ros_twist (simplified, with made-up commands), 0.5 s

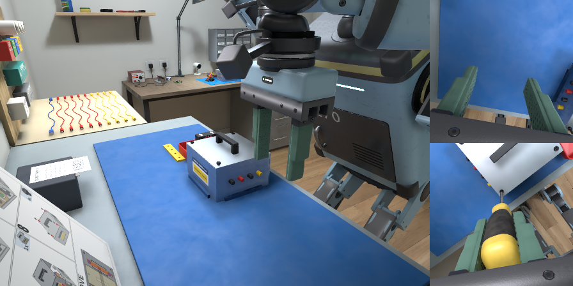R 405 27 253, 3 -1 -100, -44 -90 0, 29. L 545 219 198, 0 0 -100, -1 -100 0, 55. Base. Camera 773 461 365, -44 -80 -40, -87 49 -1

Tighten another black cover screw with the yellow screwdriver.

right_twist: {linear: {x: 0.001, y: 0.001, z: 0.018}, angular: {x: -0.01, y: 0.00, z: -0.58}}
right_gripper: {position: 0.000}
left_twist: {linear: {x: 0.000, y: 0.000, z: 0.000}, angular: {x: 0.00, y: 0.00, z: 0.00}}
left_gripper: {position: 0.055}
cmd_vel: {linear: {x: 0.000, y: 0.000}, angular: {z: 0.000}}
